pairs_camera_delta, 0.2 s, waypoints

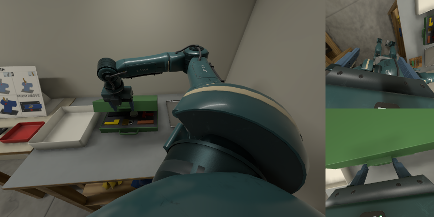R -182 -1 549, -2 59 80, 100 -2 3, 70. L -327 27 -99, 0 76 65, 50 -57 66, 110. Base. Head -60 41. Camera 519, 0 -76 -65

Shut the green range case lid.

R: position x=+1 y=+68 z=+24 rotation rx=-2.0 ry=+0.4 rz=+0.3 grip=-8 | L: position x=+0 y=+0 z=+0 | base forward=+0 left=+0 turn_left=+0.0
